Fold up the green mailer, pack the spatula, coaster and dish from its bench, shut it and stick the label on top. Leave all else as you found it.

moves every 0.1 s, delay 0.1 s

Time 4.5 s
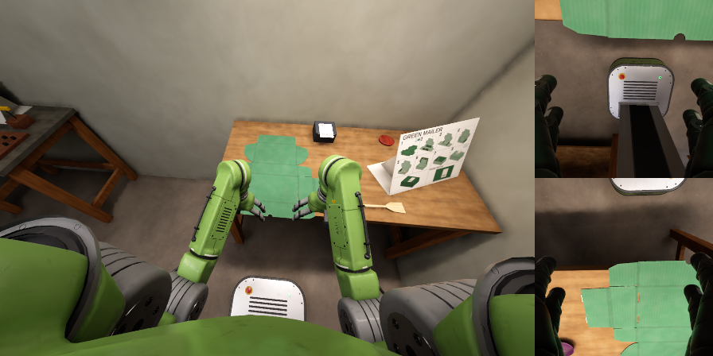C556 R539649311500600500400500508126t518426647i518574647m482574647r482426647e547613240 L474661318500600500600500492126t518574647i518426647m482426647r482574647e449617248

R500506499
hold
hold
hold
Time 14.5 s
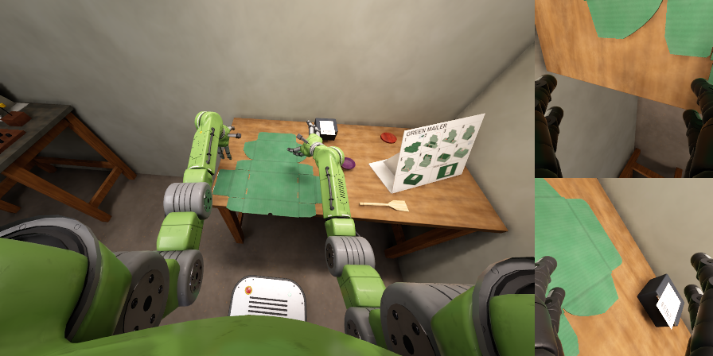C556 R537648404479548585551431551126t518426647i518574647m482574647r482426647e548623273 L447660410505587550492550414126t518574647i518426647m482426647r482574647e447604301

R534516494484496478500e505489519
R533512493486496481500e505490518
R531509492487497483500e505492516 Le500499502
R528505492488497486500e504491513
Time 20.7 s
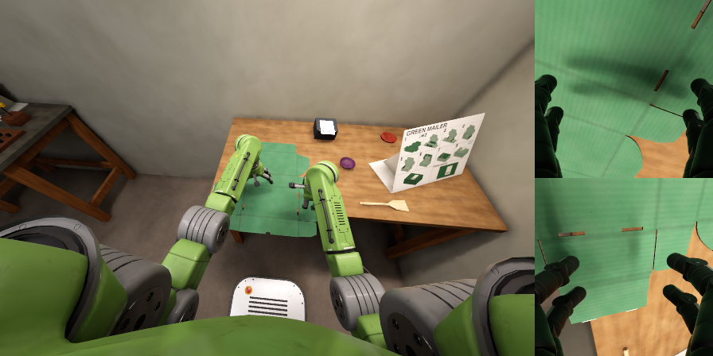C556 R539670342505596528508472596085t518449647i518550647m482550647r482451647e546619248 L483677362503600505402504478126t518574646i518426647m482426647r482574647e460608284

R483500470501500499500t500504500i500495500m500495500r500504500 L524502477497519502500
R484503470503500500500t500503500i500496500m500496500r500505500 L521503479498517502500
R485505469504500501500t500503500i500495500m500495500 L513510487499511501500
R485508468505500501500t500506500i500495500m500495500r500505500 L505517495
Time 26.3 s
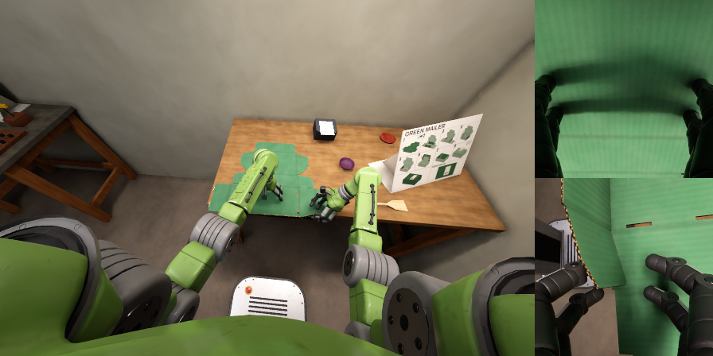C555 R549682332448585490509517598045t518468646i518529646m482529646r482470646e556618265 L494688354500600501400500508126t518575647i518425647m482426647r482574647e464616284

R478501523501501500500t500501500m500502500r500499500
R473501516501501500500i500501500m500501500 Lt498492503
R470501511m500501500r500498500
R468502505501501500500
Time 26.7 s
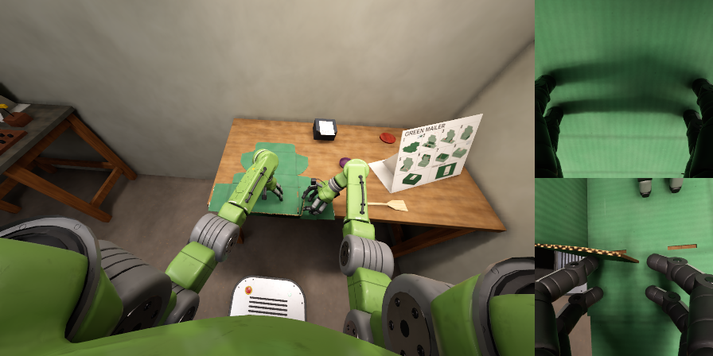C555 R540682340448585491509516598047t518468647i518531646m482531646r482469646e555618272 L494688354500600501400500508126t518575647i518426646m482426647r482574647e464617284

R468504500501501501500t501500500i500501500m500501500 Lr500494502
R470506494 Lm500503501
R472507490501500501500t500499500i500501500m500501500 Lt498491503i500508503
R477507487501500501500t500498500
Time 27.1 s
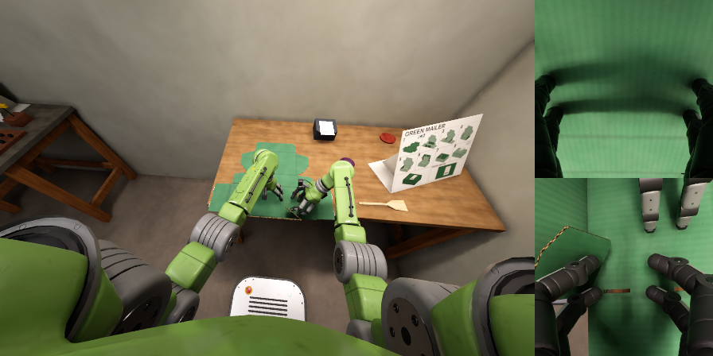C555 R527683338447585492509515598047t519469647i518532646m482531646r482468646e551619269 L495688354500600501400500508126t518575647i518425646m482426647r482574647e464616284

R483505488501500501500 Lm500503501
R491505492
R497504496m500501501r500497501
R506502502500500501500m500501501r500495501 Lt499491502
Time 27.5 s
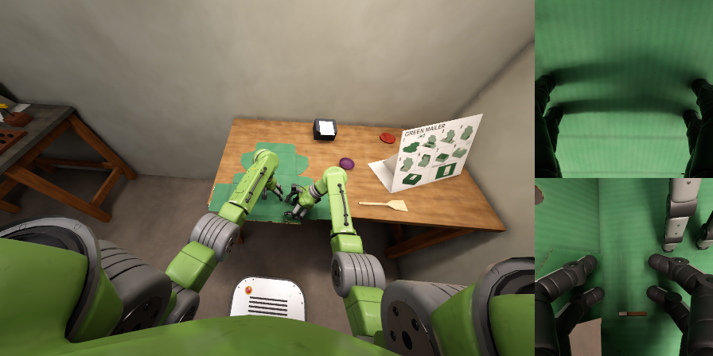C555 R522684335447584494509513599049t519467646i518532646m482532646r482471645e549621263 L495688354500600501400500508126t518575647i518425646m482426646r482574647e464616284

R514500506502500502500i500501500m500502501r500493502
R525497512504500503500t500499500i500502500r500493501
R534493515505500504500m500503500r500493501 Li500509504
R539492511506500504500i500502500m500501500r500497500
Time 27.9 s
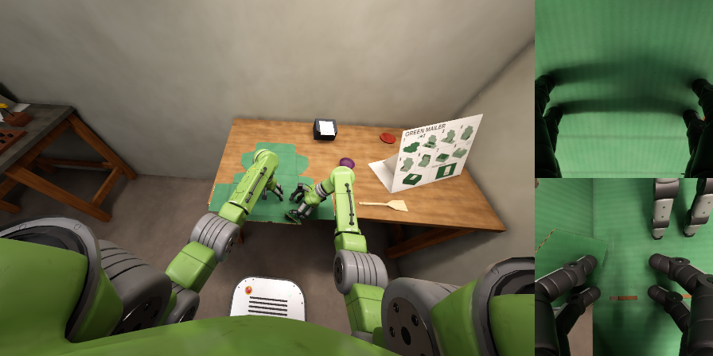C555 R529683338444583498509509599050t519467646i518533646m482534647r482465647e551621264 L495688354500600501400500508126t518574646i518425646m482425646r482574646e464616284

R540491506507501503500t500498500i500502500m500501500r500500499 Lt498491503i500510504m500504501
R538488503507501503500 Lm500504502
R536483505507500503500t500498500i500502500m500501500r500501500 Lt498491504
R534479507507500503500 Li500510504m500504502
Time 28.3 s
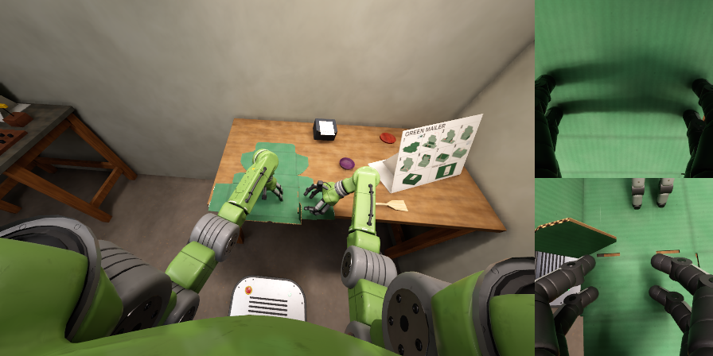C555 R545678340440579506510500600054t519465646i518535646m482535647r482464646e555620265 L495688354500600501400500508126t518574646i518425646m482426646r482574646e464616284

R531479508506500503500 Lt498490504
R519486506503500502500
Li500510503
hold
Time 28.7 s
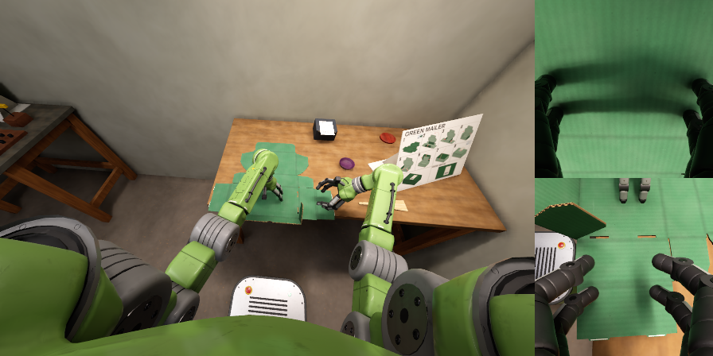C555 R555670342437576512510493599055t519464646i518536646m482535647r482464647e560617267 L494688354500600501400500508126t518575647i518426647m482426647r482574646e464616284

Lr500494503
R499501501500500500500 Lm500504501
hold
R500501505503497500500m500501500r500499500 L498513495499501500500t499489503
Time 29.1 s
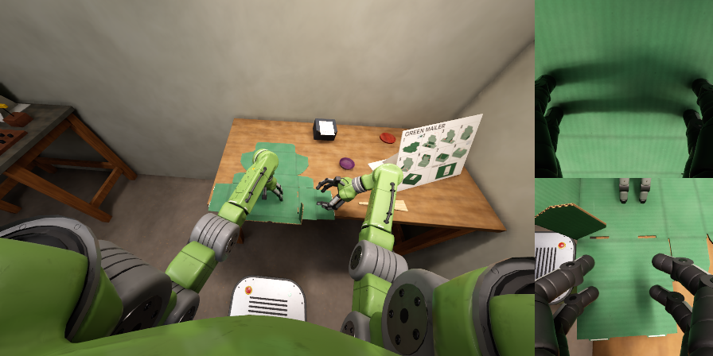C555 R555671342437576512510493599055t519464646i518536646m482535647r482464647e560617267 L495688354500600501400500508126t518575647i518426646m482426647r482574647e464616284

R501501510509493499500 L498503495499500500500i500511503
R502501514513489499500t500499500i500501500 L499494496r500494502
R502501514515488499500m500501500 L499485496500499500500i500509503
R502500512515488499500t500499500i500502500m500502500r500499500 L499482492t500498501i500504502m500499500r500498500
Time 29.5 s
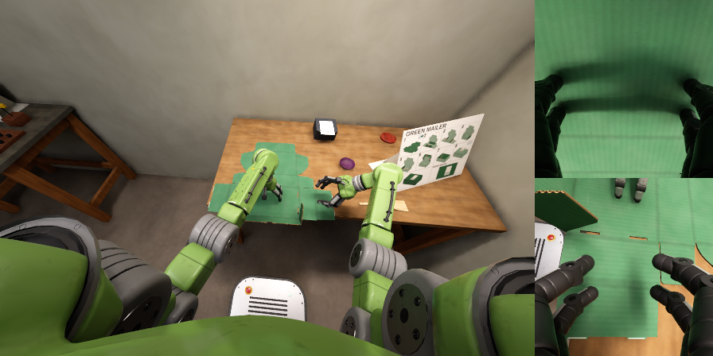C556 R555671345436575514498480598056t519464646i518536646m482536647r482464647e561618267 L494686352500600500400500507116t517565649i518434649m482429647r482570649e464616281

R502500511516489499500t500499500 L499488482t501507498i500494498m500497499r500504498
R502500512516489499500t500499500r500499500 L498496474t501509497i500491497r500505498
R502500513515488499500r500499500 L497499472
R502501514515488499500t500499500i500501500m500501500r500499500 L497500473t500504499
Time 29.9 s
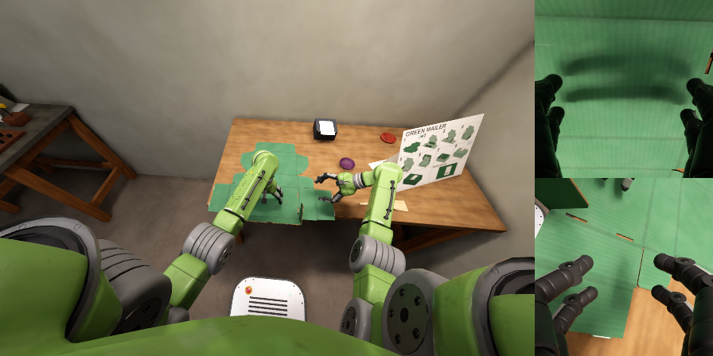C556 R556671351433572519482459590059t519463646i518537646m482538647r482463647e562620270 L494682345500600501400500507126t518572647i518429648m482427647r482572647e462615276

R502502514515489499500r500499500 L497500474
R503502513515489499500t500498500i500501500m500501500r500498500 L498505479i500499500
R503500513516488499500t500499500 L499513488
R502500513516488499500t500499500i500502500m500501500 L499519496
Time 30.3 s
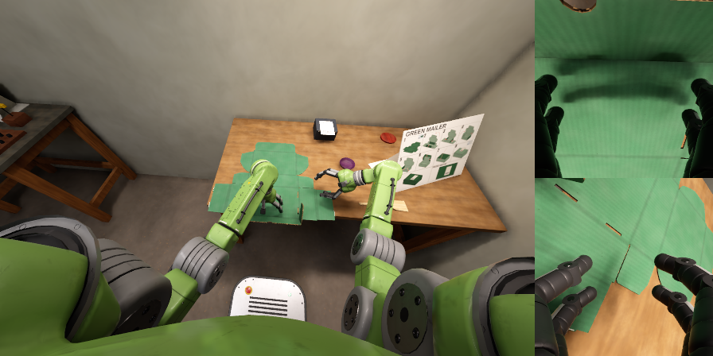C556 R557672357430568522467442575060t519462646i518538646m482538647r482462647e565621274 L493683335500600501400500506126t518574647i518426647m482427647r482573647e458616266

R502501514515489499500 L499521500
R502502514515489498500t500499500m500502500r500499500 L500517500
R502501513515489498500
R502501514515488499500t500498500r500499500
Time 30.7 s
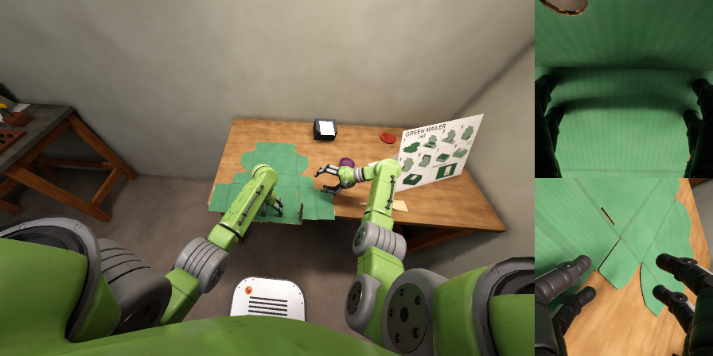C555 R558672363428564525457430557062t519461646i518539646m482539647r482461647e568622280 L494688336500600501400500507126t518575646i518426647m482426646r482574646e458618267

R503502515515488499500t500499500r500499500 Lt500498500m500499500
R502504516515488499500t500499500i500501500m500501500r500499500 L498511498502500500500
R500506517515489499500r500499500 L498511497507500500500t500497501
R496511516512491499500 L498511497511499500500
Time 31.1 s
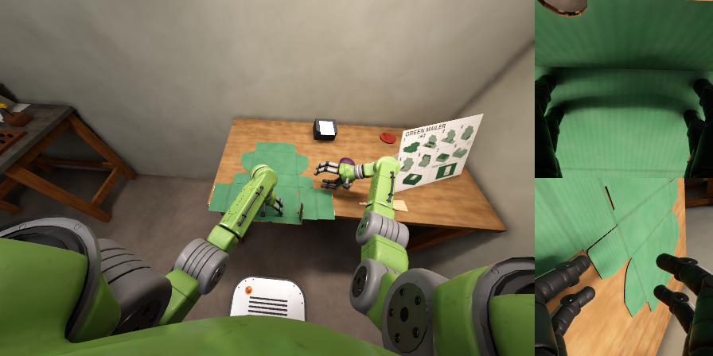C555 R559673370423559525448420529064t519460646i518540646m482540646r482460647e571620287 L494688336501600503400500507126t518576645i518426646m482427647r482575646e458618267

R491519515507495499500 L498511497513499499500
R491520511503498499500 L499511497511500500500m500499500
Lt500496502
R493504503
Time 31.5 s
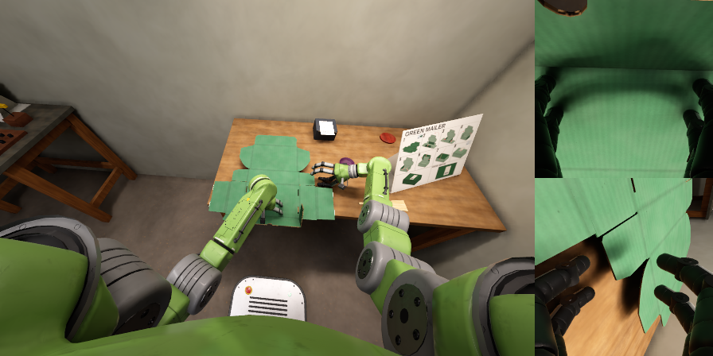C555 R556679375422557525446418517065t519460646i518540646m482540646r482460647e574618295 L494688336502598519400501507126t519575646i518425646m482426647r482574646e454621258

R484501502
R476501502 Lt500496502i500502501
R473501502 Lt500495502
R478501502 L499511500497499501500
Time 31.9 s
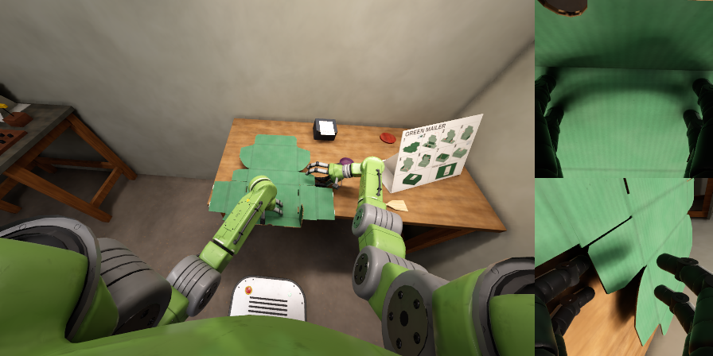C555 R550680376422558525445418517065t519460646i518540646m482541646r482460647e570620293 L494688336502598519400500507126t518575646i518425646m482426647r482574646e454621258

L499512501492499501500
R494495500502500498500 L499513502488500501500r500499501
R490485497505500494500 L499514503487500501500t500495502
R482478495505500491500 L499516502486499501500t500494502i500502501r500498501
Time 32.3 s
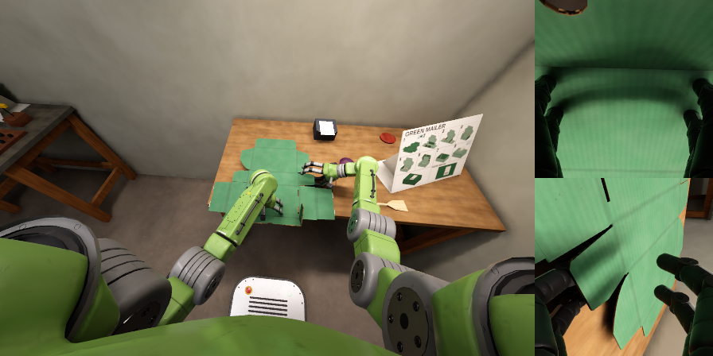C555 R544678376423559526443419516065t519459646i518540646m482541646r482460647e567622291 L494688337501600509400500507126t519575646i518426646m482426647r482575646e456620263

R476478497503500491500 L499517502486499501500
R472485502498500491500 L498517501489500501500m500499499
R470493507494500491500 L498517500493500501500r500497501
R469500510492501491500t499502500 Lr500496501
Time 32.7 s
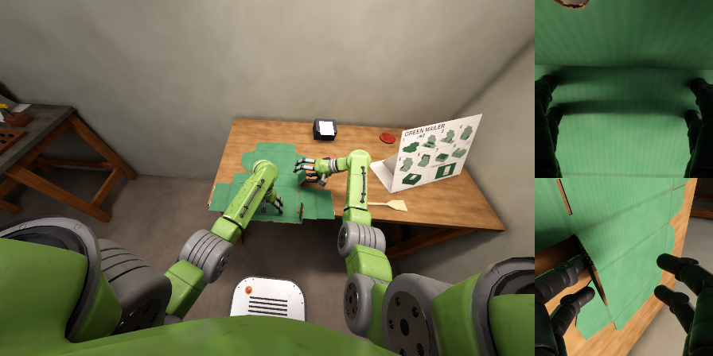C555 R537671375431567529434426513066t519458646i518540646m482541646r482460647e559626284 L494688338500600495400500507126t519573647i518427647m482425646r482575646e461617273

R468506512492501491500 Li500501500
R469512510494501489500 Lm500501501
R471516508497501488500 Lt499498501r500495502
R474520505499501487500t500502500 L498517498
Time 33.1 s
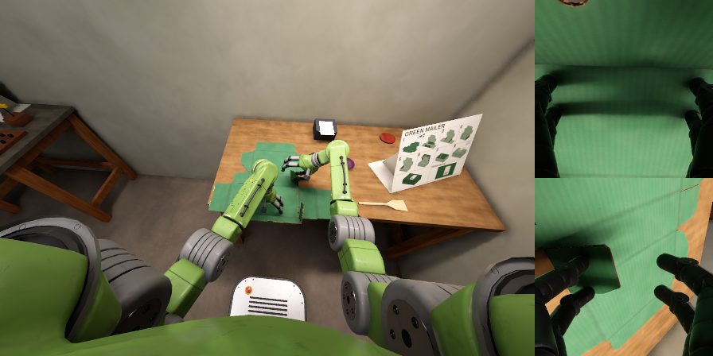C555 R523674378444580522423440522066t518458646i518540646m482541646r482460647e552623288 L494688338500600494400500506126t519572647i518427647m482424645r482576645e461617274

R478524504499501487500t501502501 Lm500502502r500494503
R484522502500501489500 Lt499499500m500503502
R492512502 Li500501500
Li500500501r500493503
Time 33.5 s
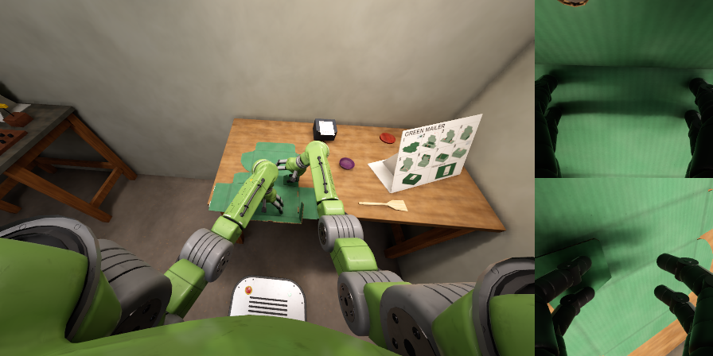C555 R516680379458588522414454523063t519461647i518540646m482541646r482460647e546623289 L494688338500600494400500506126t518572647i518427647m482424646r482576646e461617274

Rt500499500 Lt499499500i500499500m500504502
Lt499500500
Rt500498500 Lr500492504
Lm500504502
Rt500497501 Lt501500500r500491504
R499507501 Lm500505502
